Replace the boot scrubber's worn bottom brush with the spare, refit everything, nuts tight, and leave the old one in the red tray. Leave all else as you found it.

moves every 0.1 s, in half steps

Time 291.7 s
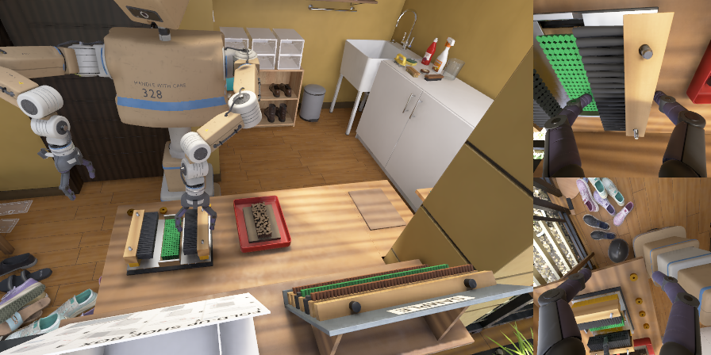C543 R357674418500600500512500599090t500446646i500553647e312582437 L455697398498597475598507518091t500554646i500447647e493607449

L502472504
L500460504
L502452504
L502468504
hold
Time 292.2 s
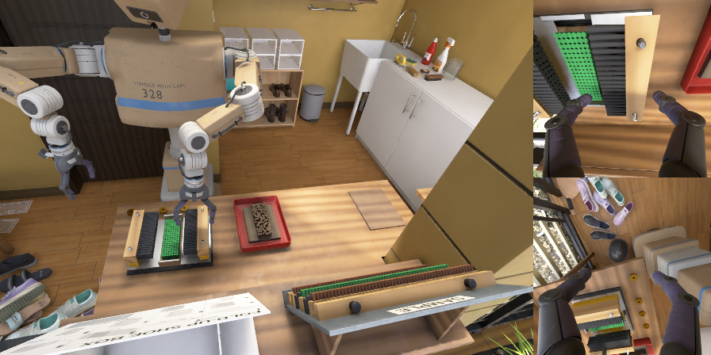C543 R357674418500600500512500599090t500446646i500553647e312583437 L455689398498597475598507518091t500554646i500447647e494601449

hold
hold
R510506506500494500500t500512500i500489500 L503498523504502500500t500488500i500512500
R518516509500488500500 L505500547506506499500
R529530513500480500500i500489500 L506502571511512499500i500512500
R538538514500474500500t500504500i500488500 L506504589514516497500t500496500i500512500
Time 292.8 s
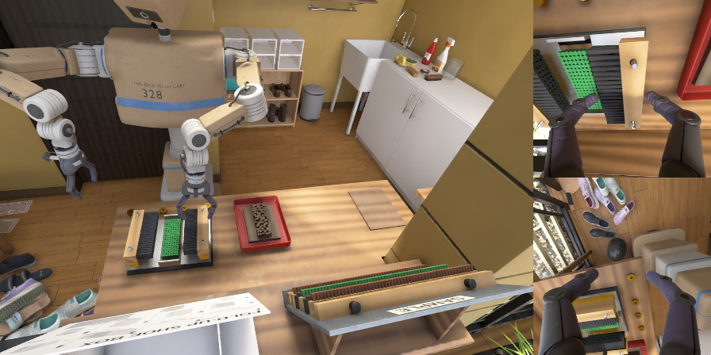C543 R360678420500600500504500600069t500457646i500543647e315585435 L455689407497598479599506514068t500543646i500458647e498601450

R546546517500468500500t500503500i500488500 L506506598518518496500t500497500i500512500
R547550519498466501500t500504500i500488500 L505506600518518496500t500496500i500512500e514498502
R549554518497464499500t500511500i500495500 L503504601518518496500t500489500i500505500e510488502
R549554518499464498500t500512500i500495500 L504506598518518496500t500488500i500505500e505488502
R550552520500464500500t500503500i500493499 L506514584516514496500t500497500i500506499e499498498
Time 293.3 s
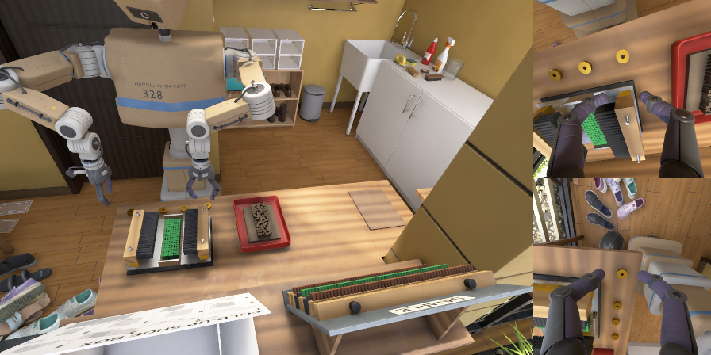C543 R373692424500600500473500596045t500468646i500530647e328594428 L456692432498600494600501498044t500532646i500471647e503599450

R547550519500466500500t500509498i500479495 L504526563512510496500t500491498i500520495
R541544515500470500500t500505499i500493498 L502542535508506498500t500495499i500506499
R536534513499476498500t500515497i500485495 L501552515t500486497i500514496
R525524510499482498500t500498501i500510502 L500546504t500502501i500490502
R514514506499488498500i500511503 L502530504
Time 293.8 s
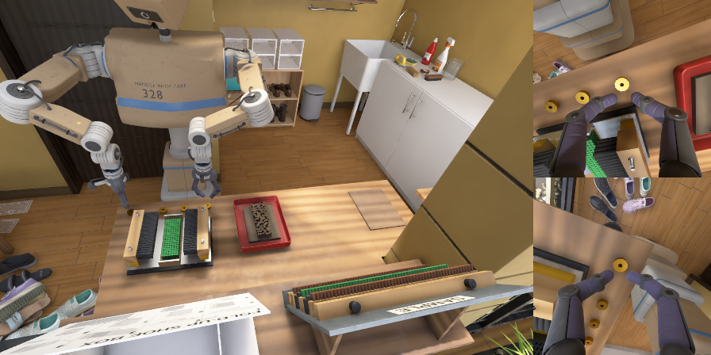C543 R383704427500600501449499586019t500479644i500515643e340602426 L456703441500600500600500493020t500521644i500485644e501606450

R504504504 L501512502
R502498504 L501502502
hold
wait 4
R502496504 L498498501
hold
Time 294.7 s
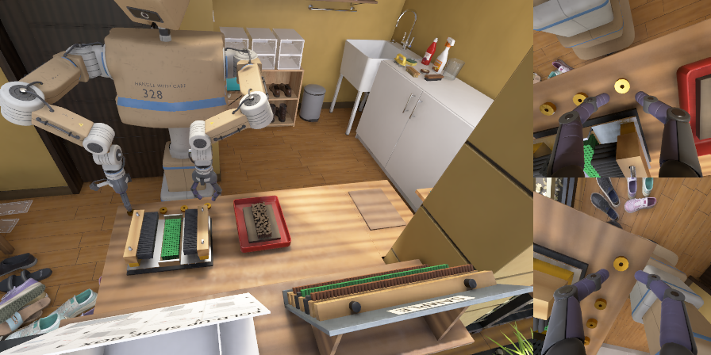C543 R384704427501600500447500585037t500472646i500527647e340602426 L456705441500600500600500493037t500528646i500474646e501607451

hold
R501498502
hold
R501506502 L502506504
R503524501 L502522504
R503536501 L502536504
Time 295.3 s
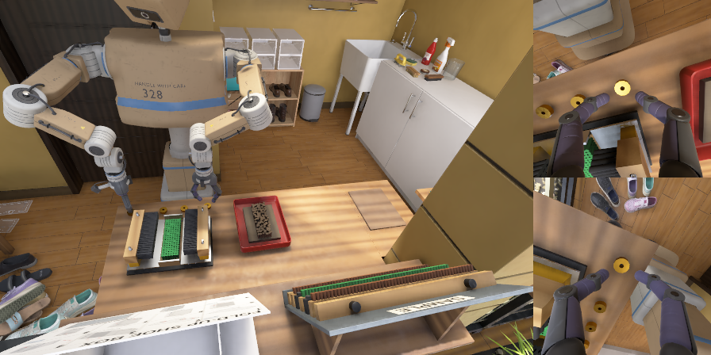C543 R384708427500600501447500585037t500472646i500527647e341604426 L456708441500600500600500493037t500528646i500474646e501609451

R501540502498500501500 L502540504
R501534502 L502534504
R501526502 L502526504
R499516503 L501516502
R499506503
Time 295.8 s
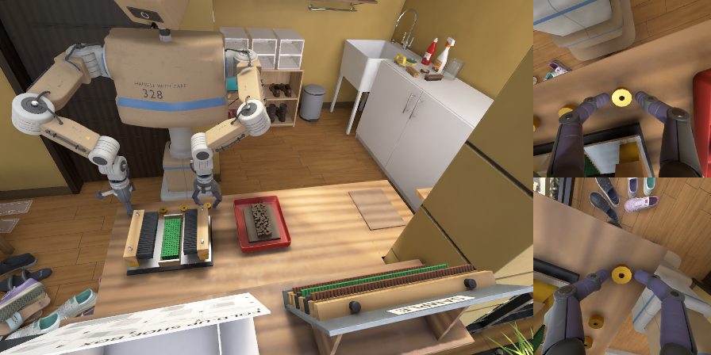C543 R384716427500600500447500585037t500472646i500527647e343611426 L457716441500600500600500493037t500528646i500474646e499615452

L499498503
hold
hold
Rt500504500i500495500 Lt500495500i500504500
hold
Rt500504500i500495500 Lt500495500i500504500
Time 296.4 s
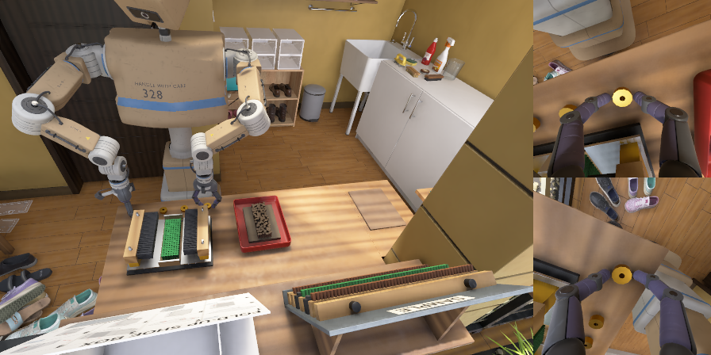C543 R384716427500600500447500585030t500476646i500523647e343611426 L456716441500600500600500493030t500523646i500477646e499615452

Rt500504500i500495500 Lt500495500i500504500
Rt500504500i500495500 Lt500495500i500504500
Rt500504500i500495500 Lt500495500i500504500
Rt500502499i500495498 Lt500497499i500504499
Rt500507497i500488495 Lt500493497i500512496
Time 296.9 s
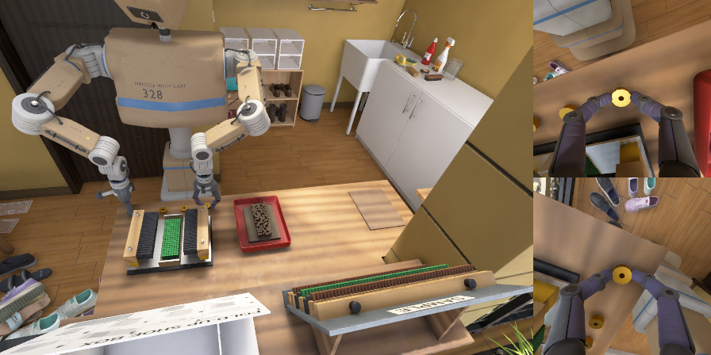C543 R384716427500600500447500585025t500479646i500520647e343611426 L456716441500600500600500493025t500519646i500478647e499615452

Rt500512495i500481492 Lt500489495i500519493
Rt500513496 Lt500488495i500519493
R501482502t500513496i500482493 L501484502t500487496i500519493
R501458502e500466496 L501460502
R503430501500492500500 L500432500500494500500
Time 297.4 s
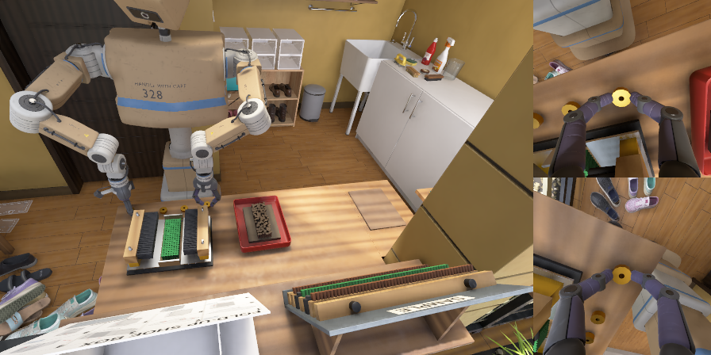C543 R384712427500600500447501585022t500480646i500518646e343607426 L456712441500600500600500493022t500518646i500480646e500613451

R505406497500482500500 L503410496500486500500t500488495e510438493
R511400490501462502500 L504400487500468500500
R516414483501438502500 L505408475500444500500
R520436477501420502500 L507428465502424499500e496434500
R524458472500408500500 L509448460502410499500e488440499
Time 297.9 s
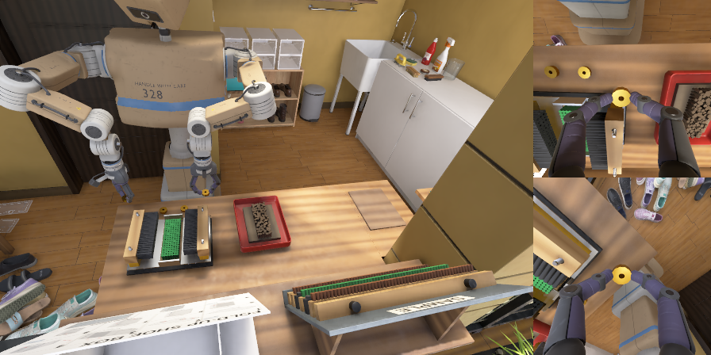C543 R387690423500600500416500555022t500480646i500518646e343590426 L457690436500600500595500532022t500518646i500480646e503597450

R524474472500406500500 L508464458500408500500e489470501
R524480472500406500500 L508472458500408500500e491480500
R522484473500404500500 L511474459500406500500e487486500
R524482472500404500500 L508472458497408499500e484484499
R524482472500404500500 L507476461497412499500e486492498
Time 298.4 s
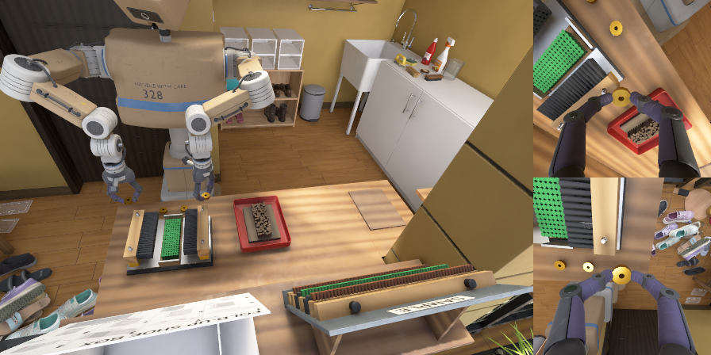C543 R394686415500600500404500471022t500480646i500518646e351583427 L460682424500600501538499593022t500518646i500480646e500590451

R523480471500402500500e533488504 L508476462497416499500e486498498
R522482473499410498500e526496503 L507488474500436500500e487508497
R520484477499422498500 L503504483500458500500e489514496
R513496487497444499500 L502518495498480501500
R507510496498472501500 L501524502
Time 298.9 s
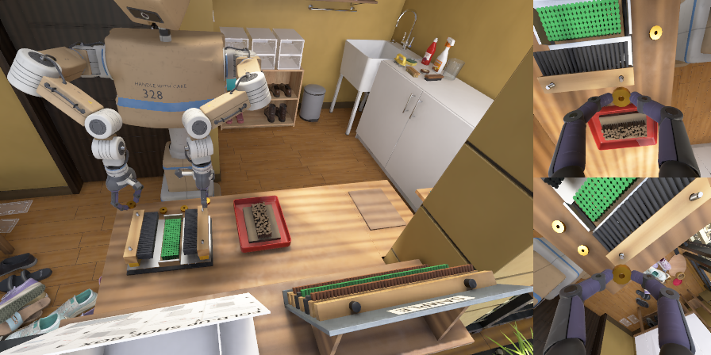C543 R399683408500600500450500414022t500480646i500518646e358580428 L461682417500600500488500599022t500518646i500480646e498591450

R503514501500490500500 L501518502
R499508503 L499508503500500500500
hold
hold
hold
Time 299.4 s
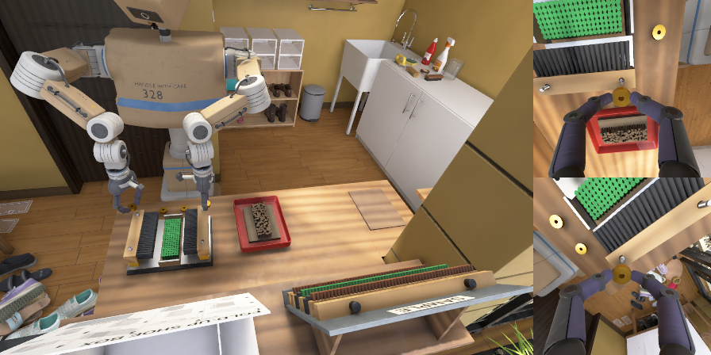C543 R399685408500600500454500411022t500480646i500518646e359582428 L461685417500600500488500599022t500518646i500480646e498593450

hold
hold
R503498501500494500500 L496498502500498500500
R504498500500488500500 L492502502500496500500
R504500500500486500500 L490502503500496500500
R504500500500486500500 L490502503500496500500
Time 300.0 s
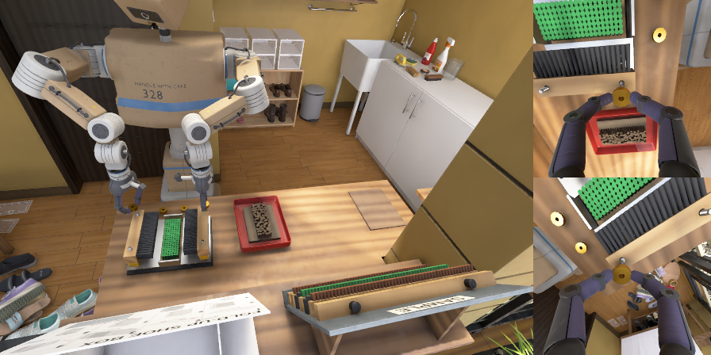C543 R400685407500600500460500408022t500480646i500518646e360582428 L460685416500600500486500599022t500518646i500480646e496594449

R506500499500486500500 L490502503500496500500
R506500499500484500500 L490504503500496500500
R506500499498482501500 L493504504500496500500
R508502498498480501500 L496506504
R508504498500482500500 L499506503
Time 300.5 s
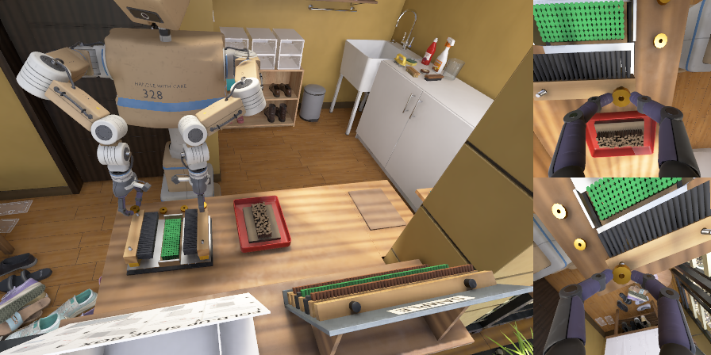C543 R402686406500600500475500403022t500480646i500518646e363582428 L458687416500600501482499598022t500518646i500480646e494596449

R504506500 L501504502
R501506502500496500500 L501504502
R499508503 L500504504
R499508503 L500504504
R499508503 L499506503
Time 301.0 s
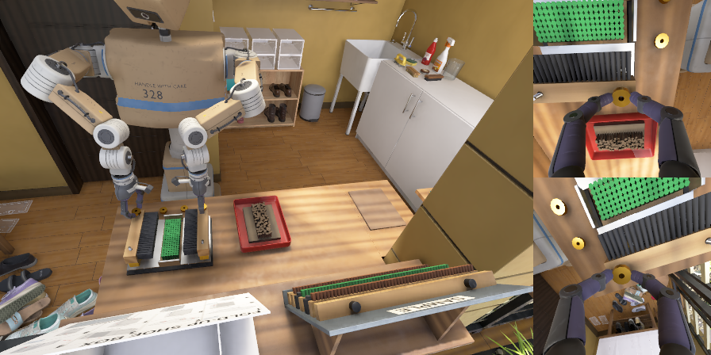C543 R403689406500600500480500402022t500480646i500518646e364584428 L458689416500600501482499598022t500518646i500480646e494597449

R499508503 L501506502
hold
hold
R501496502500508500500 L502498504497508499500
R501498502500550500500 L501498502500548500500
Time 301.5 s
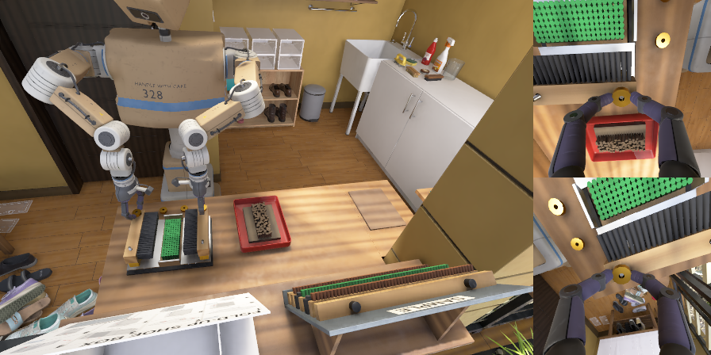C543 R403690406500600500478500403022t500480646i500518646e364585428 L457690416500600500485500599022t500519646i500480646e494598449

R499498503498594501500 L503498501500594500500e489480501
R499498503498616501500 L503498501500616500500
R501496502500622500500 L503498501500622500500
R501498502500622500500 L500498500500622500500e480474501
R501498502500624500500 L501498502500624500500
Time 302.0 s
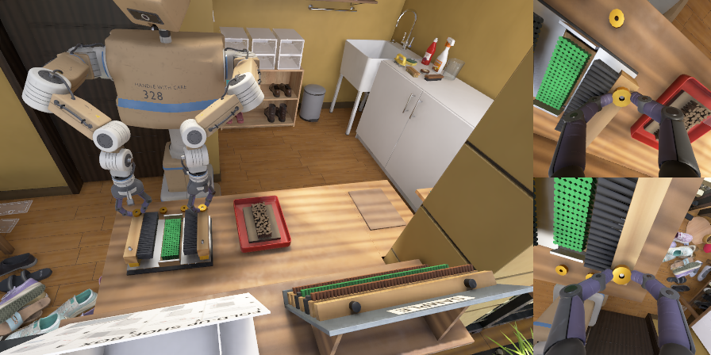C543 R403690406500600501406500466022t500480646i500519646e360592426 L458690416500600500574500567022t500519646i500480646e491591449

R501498502498622501500 L501498502500622500500e485486501
R501496502498620501500 L501498502500622500500e496500500
R501496502500622500500 L501498502500622500500e496502500
R501498502500622500500e499516498 L501498502500622500500e497506499
R501498502500620500500e503506501 L501496502500622500500e497508499
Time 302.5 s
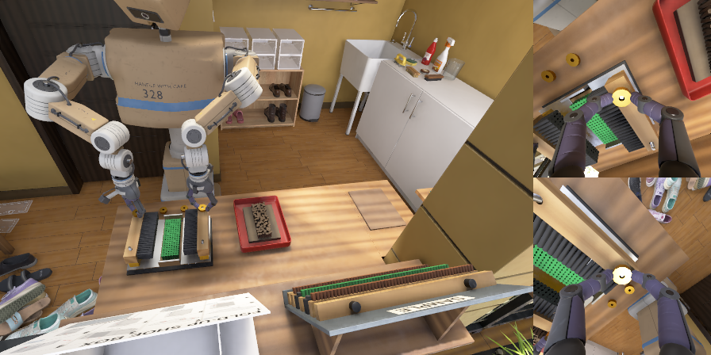C543 R403690406500600500429500570022t500480646i500519646e358598426 L458690416500600500592500462022t500519646i500480646e490589449

R501496502498622501500e504502503 L501498502500622500500
R501496502500624500500e505500502 L501498502500622500500e494498501
R501498502500622500500e504502500 L499496503500622500500e497506499
R501498502500622500500e504500500 L499498503500624500500e499510498
R501496502500622500500e505500502 L501498502500622500500e496504500
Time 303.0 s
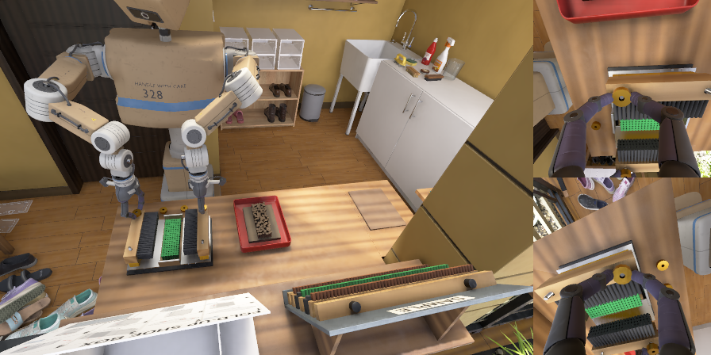C543 R403690406500600500532500595022t500480646i500519646e358598426 L458690416500600500506500400022t500519646i500480646e490589449

R501496502500622500500e504502500 L501498502500622500500e497504499
R501498502500620500500e505500502 L502498504500620500500e496502500
R501498502500622500500e504500500 L502498504500620500500e497504499
R501496502500622500500e504504500 L502498504500622500500e496504500
R501498502500622500500e504502500 L502498504500622500500e496500500
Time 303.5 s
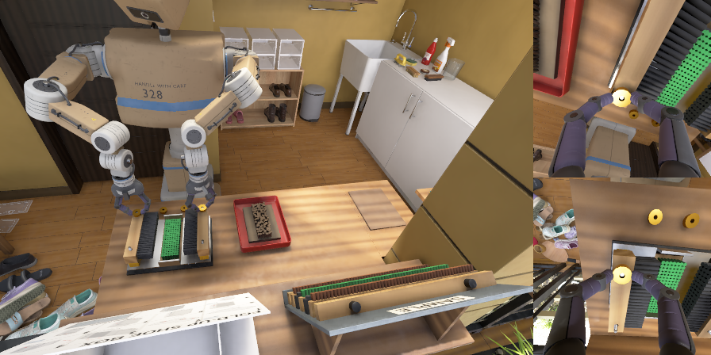C543 R403690406500600500599500512022t500480646i500519646e358598426 L458691416500600500413500451022t500519646i500480646e490589449

R501498502500622500500e504498500 L502498504500622500500e497504499
R501496502500620500500 L502498504500620500500e497506499
R501498502500620500500e503504501 L502498504500622500500e496500500
R499498503500622500500 L502498504500624500500
R499496503498612501500e500512500 L503498501500612500500
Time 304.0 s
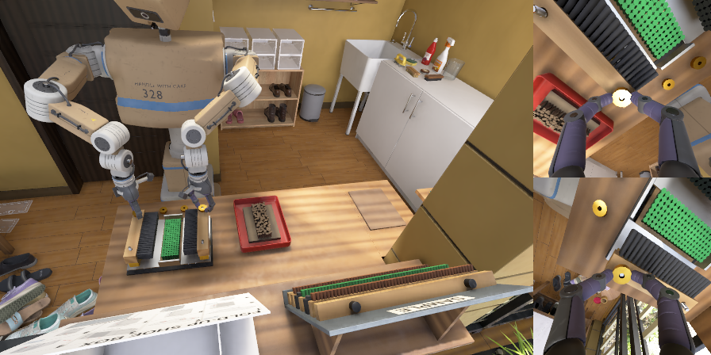C543 R403691406500600500554500416022t500480646i500519646e358599426 L457691416500600500419500558022t500519646i500480646e489588450

R499498503498572501500 L503498501500570500500
R501498502 L503496501500528500500
R501496502500504500500
hold
Rt500510496i500486495 Lt500490497i500514495
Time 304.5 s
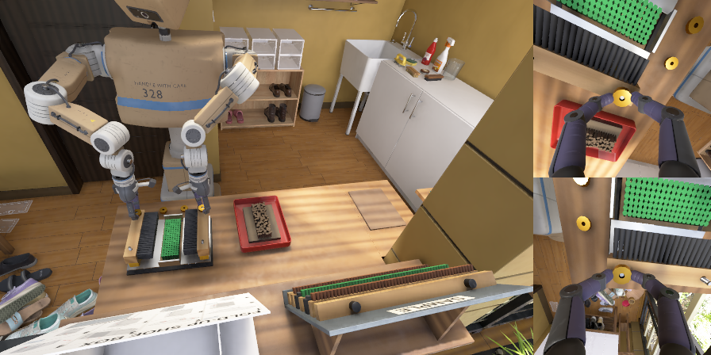C543 R403691406500600500525500403022t500480646i500519646e358600426 L457691416500600500441500581022t500520646i500481646e487586450

R499498503500498500500t500503499i500495499 L503498501500496500500t500497499i500505499
R499498503500494500500t500499500i500501500 L503498501500494500500t500501500i500499500
R499498503500490500500t500497500i500503500 L502498504498488501500t500503500i500497500
R501498502500480500500t500497500i500503500 L502498504498478501500i500496500
R501498502500442500500 L500498504500440500500
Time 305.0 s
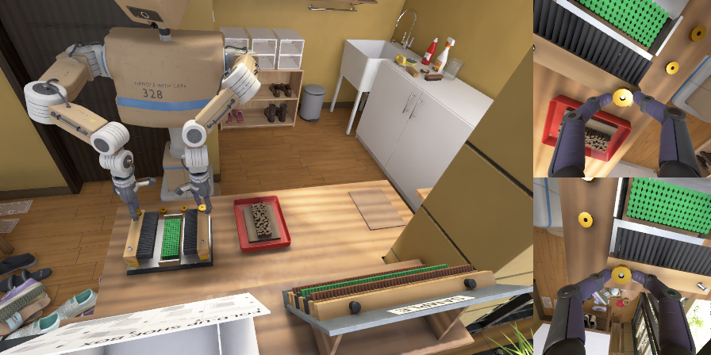C543 R403691406500600500537500407029t500476646i500522647e358600426 L458691416500600500431500572029t500523646i500478646e488586450

R500496504500404500500 L499498503500402500500i500499500
R500496504500382500500e513474503 L499496503499382498500
R499496503500378500500 L502496504499380498500
R499496503500378500500i500501500 L500498504500380500500t500501500
R500498504500382500500 L499498503500380500500i500499500
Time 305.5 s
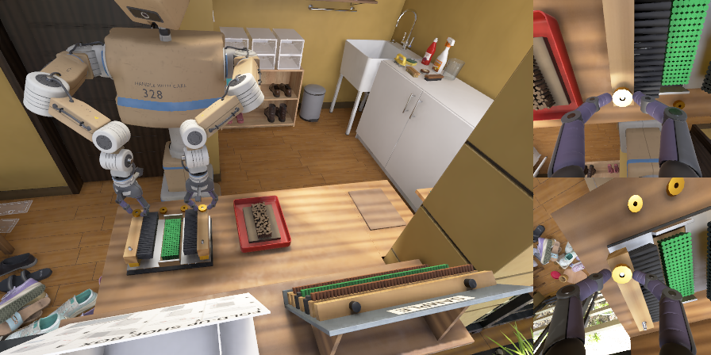C543 R403691406500600500599500488030t500476646i500523647e360594426 L458691416500600500403500474030t500524646i500477646e492593449

R500498504500382500500i500501500e516476505 L499498503500380500500
R499496503500378500500i500501500 L502498504499378498500
R499496503500382500500e511484504 L502498504499382498500e499518498
R501496502500378500500e507500501 L499496503497378499500e495504498
R499498503500380500500 L499496503498380501500
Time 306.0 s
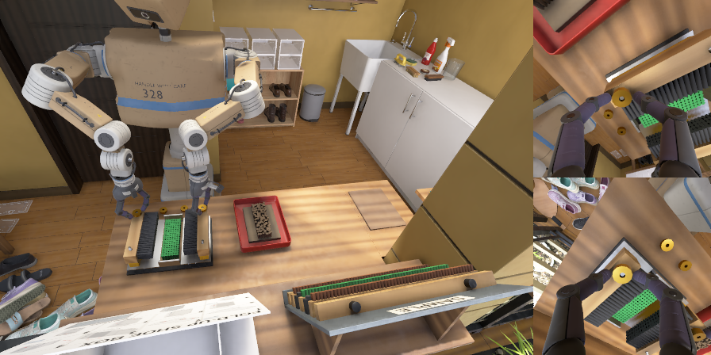C543 R403690406500600500555500584031t500476646i500524647e362589427 L458690416500600500481500402032t500524646i500476646e493598449

R499498503500382500500e503502501 L500498504500380500500e496506500
R501496502500382500500e500508500 L502498504500380500500e493498499
R499496503500378500500e500506500 L499496503500378500500e492500497
R499496503500378500500 L499496503500378500500e495504498
R499498503500378500500e504502500 L500498504500378500500e496500500
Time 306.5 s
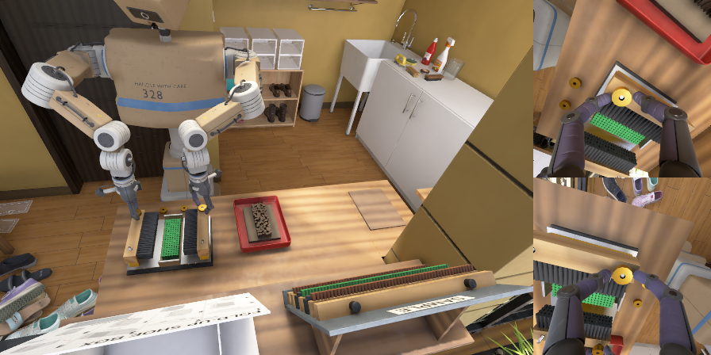C543 R403690406500600500451500587031t500476646i500524647e362588427 L458691416500600500579500439032t500524646i500476646e494598449

R502496504500380500500e499510498 L502496504500380500500e496498502
R499498503500380500500e499508498 L501496502500380500500e496500500
R499498503500380500500 L499498503499380498500e496502500
R499496503500380500500e503498501 L500498504499378498500e493500499
R500496504500380500500e502504499 L500498504500378500500e495502498
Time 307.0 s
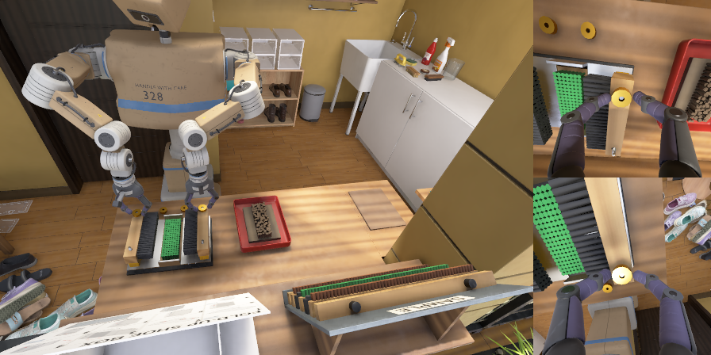C543 R403690406500600500400500495031t500476646i500524647e362589427 L458690416500600500590499544032t500524646i500476646e493598449

R501494502499378498500e501506497 L501494502498378501500e500500500
R500502504500378500500 L500500504498380501500e500504500
R498496501500380500500e513488504 L499496503498378501500
R499496503500380500500 L501498502500378500500
R499498503500386500500 L503500505500386500500e499522498
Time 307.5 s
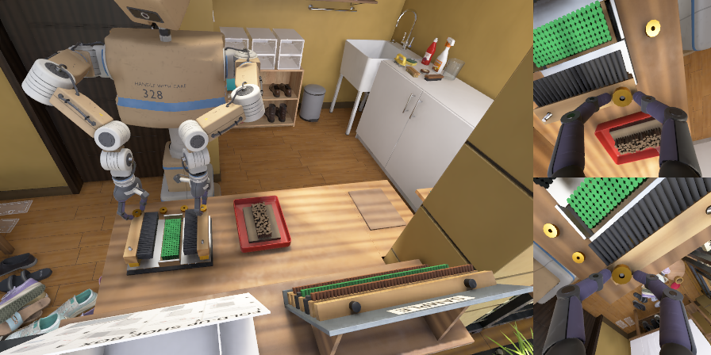C543 R403690406500600500459500409031t500476646i500524647e364586428 L458691416500600500501500600032t500524646i500476646e494601449

R501494502500430500500 L502496504500430500500
R499496503500474500500 L500496504500474500500
hold
hold
Rt500505500i500495500 L499498503t500495500i500504501
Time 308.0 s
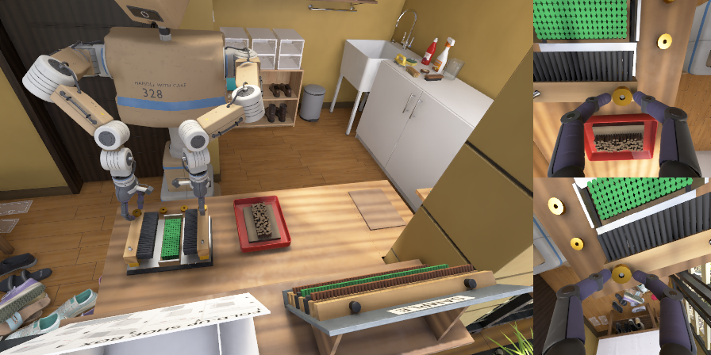C543 R403690406500600500480500402030t500477646i500523647e365584428 L458690416500600500480500598030t500523646i500477646e494601449

R499498503500502500500 L499498503500502500500
R499498503500506500500t500502500i500495500 L499498503500504500500t500495500i500505500
R499498503500508500500i500499500 L501496502500508500500t500497499i500504499
R501498502500514500500t500506498i500492497 L501498502500516500500t500493497i500511496
R501498502500528500500t500511496i500485494 L501498502500528500500t500488495i500518493
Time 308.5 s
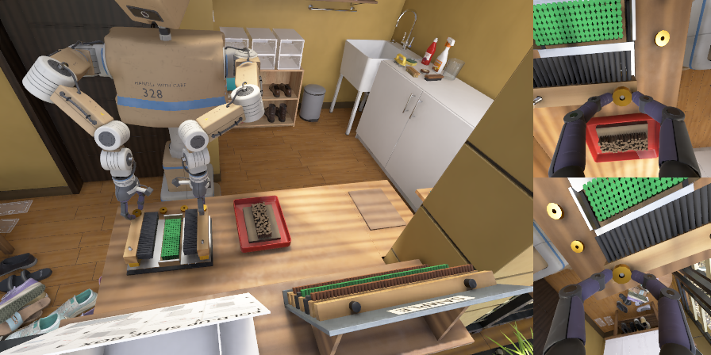C543 R403690406500600500471500404024t500479646i500520646e365584428 L458691416500600501489499599025t500521646i500480646e494601449

R499498503499564498500t500514495i500481492 L501496502500562500500t500486495i500519493
R499496503500598500500 L502496504500598500500t500486495
R499496503500614500500 L502496504500614500500
R501496502498618501500 L502496504500618500500i500518493e490474498
R501496502498618501500 L501496502500620500500
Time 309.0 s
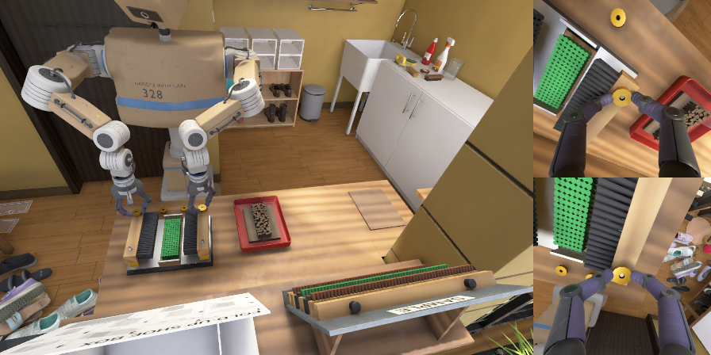C543 R403691406500600500406500466022t500480645i500519646e361590427 L458691416500600500573500569023t500520646i500480646e493597449

R501496502500618500500 L501496502500620500500
R501496502500620500500 L501496502500620500500e485474501
R501496502500620500500 L501496502500620500500
R501496502500622500500 L502496504500622500500
R501496502500618500500 L502496504500620500500e494492501
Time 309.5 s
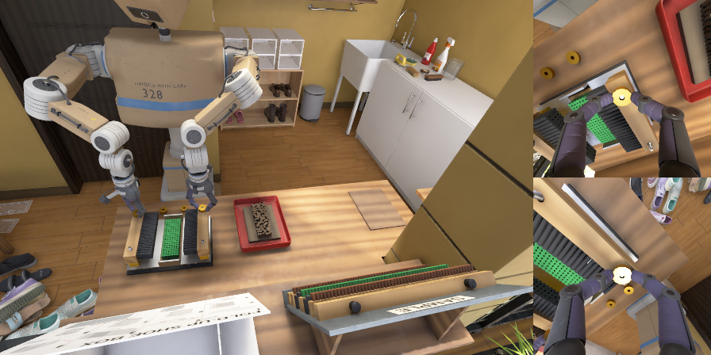C543 R403690406500600500427500568022t500480645i500520646e358597426 L458691416500600500594500465023t500520646i500480646e490590449

R501496502500618500500e504506500 L502496504500618500500e498500501
R501496502501620502500e509494500 L502496504500618500500e493504499
R501496502501618502500 L502498504502618499500e497500499
R501496502498620501500e504504500 L502498504502622499500e493504499
R499496503498620501500e505496502 L501496502500622500500e496504500
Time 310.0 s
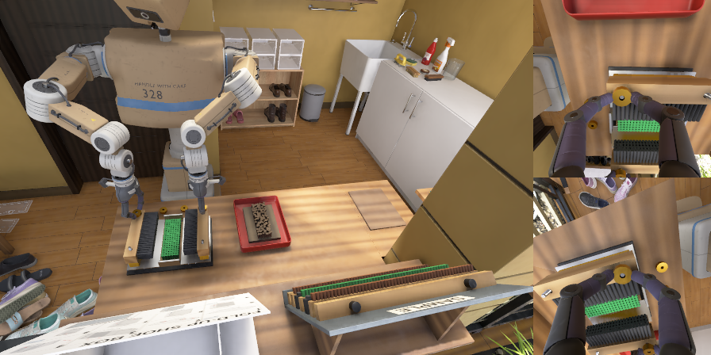C543 R403691406500600500527500596022t500481645i500520646e358598426 L457691416500600500512500401023t500520646i500480646e490589449

R501496502500620500500e504498500 L502496504500620500500e497504499
R501496502500620500500e504500500 L504496503500620500500e497504499
R501496502500622500500e504498500 L503496501500622500500e497502499
R501496502500618500500e504500500 L501498502500618500500e502502499
R501496502500620500500e504500500 L501496502500620500500e496500500
